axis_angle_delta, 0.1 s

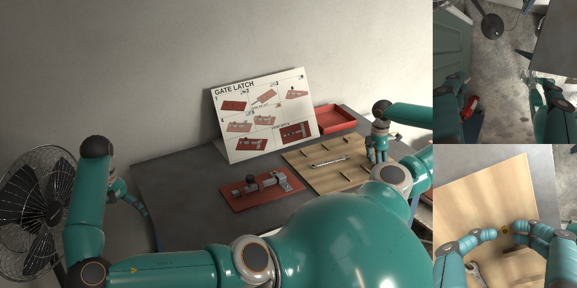R 346 -520 13, -2 -1 -100, -91 42 1, 23, tips 0 -21 130, 12 19 131, -12 19 131. L 399 422 207, 0 0 -100, 0 -100 0, 126, tips 0 75 145, 12 -74 147, -12 -74 147. Base. Camera -406 544 942, 73 -40 -55, -51 -86 -7

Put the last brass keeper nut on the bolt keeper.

right position: 0.0 0.0 -0.4; rotation: -0.14 -0.91 0.40 0.1; gripper: 2.3; thumb: 0.0 0.0 0.0; index: 0.0 0.0 0.0; middle: 0.0 0.0 0.0
left position: 0.0 0.0 0.0
